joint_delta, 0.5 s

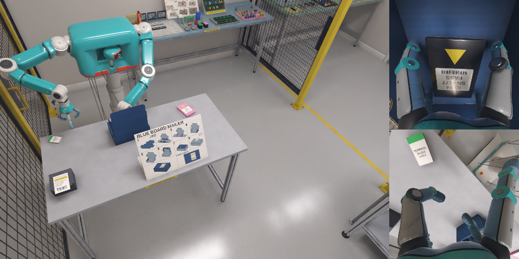R joints 53 81 -75 125 74 -69 -29, 340 -352 1003, 1 -1 -100, 4 100 -1, 46, tips 0 -29 111, 96 0 109, 0 30 111, -95 0 110. L joints 62 -2 -72 44 -118 74 104, 459 -23 871, -1 0 -100, 70 72 0, 126, tips 0 79 120, 78 0 120, 0 -78 120, -78 0 120. Torso joints 611. Base. Camera 1692 -203 2185, -59 34 -74, 44 89 5

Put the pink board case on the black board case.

R500500500500500500500499t500499500i501500499m500500500r497500497 L525563515644513571568500t500500500i500500500m500500500r500500500 B500500500
